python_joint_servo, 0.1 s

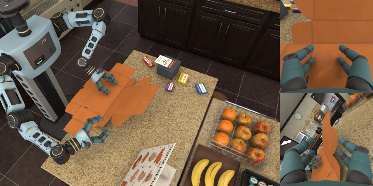R joints 56 31 -24 46 -57 75 -119, 668 -218 1006, 38 92 -3, 54 -25 -80, 61, tips 19 -39 131, 19 39 131, -19 39 131, -19 -39 131. L joints 105 27 -120 122 -149 76 23, 521 63 900, 82 -1 -57, -1 -100 0, 60, tips 19 39 131, 19 -38 131, -19 -39 131, -19 39 131. Torso joints 624. Base. Camera 1046 -546 1883, -28 53 -80, 89 46 -1
right.servo_j([0.973, 0.546, -0.414, 0.800, -0.991, 1.303, -2.072])
right.gripper.move(0.061)
right.move_thumb(0.019, -0.039, 0.131)
right.move_index(0.019, 0.039, 0.131)
right.move_middle(-0.019, 0.039, 0.131)
right.move_ring(-0.019, -0.039, 0.131)
left.servo_j([1.825, 0.471, -2.099, 2.134, -2.599, 1.331, 0.405])
left.gripper.move(0.060)
left.move_thumb(0.019, 0.039, 0.131)
left.move_index(0.019, -0.038, 0.131)
left.move_middle(-0.019, -0.039, 0.131)
left.move_ring(-0.019, 0.039, 0.131)
torso.move(0.624)
base.move(0.000, 0.000, 0.000)

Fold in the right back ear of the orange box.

right.servo_j([0.799, 0.649, -0.415, 1.103, -1.034, 1.114, -1.946])
left.servo_j([1.815, 0.464, -2.104, 2.122, -2.602, 1.329, 0.410])
left.gripper.move(0.061)
left.move_thumb(0.019, 0.038, 0.131)
left.move_middle(-0.019, -0.037, 0.132)
left.move_ring(-0.019, 0.037, 0.132)
